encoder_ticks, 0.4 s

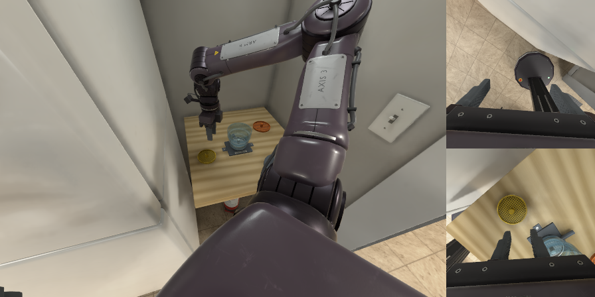R joints -15 128 5 105 -66 31 100, 425 -439 129, 0 0 -100, 32 -95 0, 34. L joints 163 40 -118 129 -75 56 162, 321 146 269, 0 0 -100, -18 -98 0, 110. Torso joints 735. Base. Head -54 45. Camera 102 -68 529, 41 -58 -70, -81 -58 0
1878,3508,2100,3245,1296,2406,3188,34,3903,2498,709,3511,1192,2684,3896,110,735,0,0,2048,1428,2555

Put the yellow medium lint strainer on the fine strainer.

1754,3498,2157,3257,1369,2341,3261,34,3904,2499,710,3512,1192,2685,3896,110,735,0,0,2048,1429,2555
